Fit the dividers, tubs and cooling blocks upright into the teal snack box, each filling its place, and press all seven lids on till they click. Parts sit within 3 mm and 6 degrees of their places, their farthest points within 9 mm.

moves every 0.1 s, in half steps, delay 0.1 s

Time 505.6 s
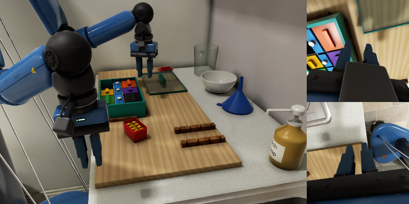C526 R470585352505600497402504481017e402554390 L495584481500600499596500473029e418548490

L535500616502546500500
L535502616502546500500
L537508618500544500500
L537514618500544500500
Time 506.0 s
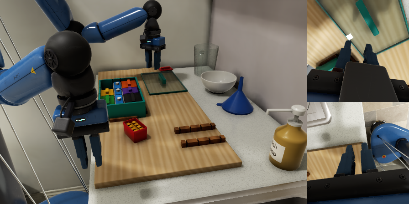C526 R470585352505600497402504481017e402554390 L502585507500600500581500442029e424545498

L535520616502544498500
L535524616502544498500
L537526614502544500500
L534524610502544500500
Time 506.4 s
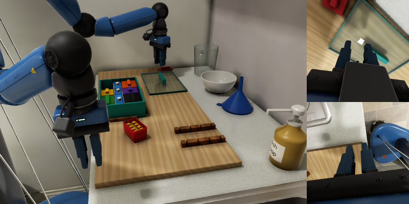C526 R470585352505600497402504481017e402554390 L510589533500600499558500419029e433539508

L529520594502538498500
L524516575500528498500
L517508547500518498500
L507502522502510500500
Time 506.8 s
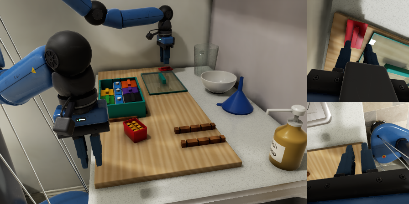C526 R470585352505600497402504481017e402554390 L516594552500600499536499407029e442529520

L502500506
hold
hold
hold
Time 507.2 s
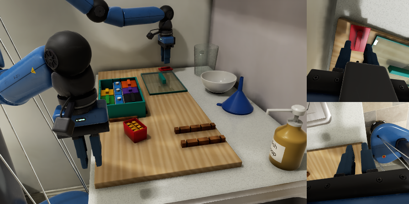C526 R470585352505600497402504481017e402554390 L517594554500600500533500406029e444526521

L500506500
L500512500
L500522498
L500530498
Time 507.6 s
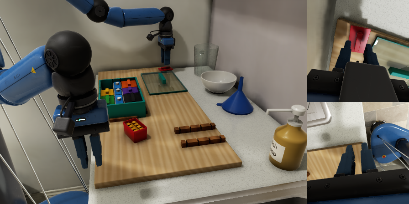C526 R470585352505600497402504481017e402554390 L517596554500600500533500406029e444526521

L500532500
L500526500
L500516500
L500506500
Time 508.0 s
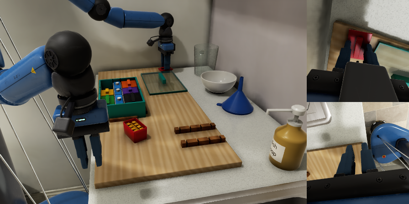C526 R470585352505600497402504481017e402554390 L517602554500600500533500406029e446525522

L500502500500500498500
hold
hold
L500502500500500500471
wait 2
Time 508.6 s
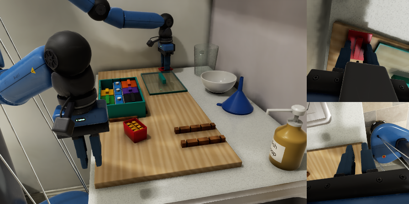C526 R470585352505600497402504481017e402554390 L517603554500600500533500406029e446525522

hold
hold
hold
hold
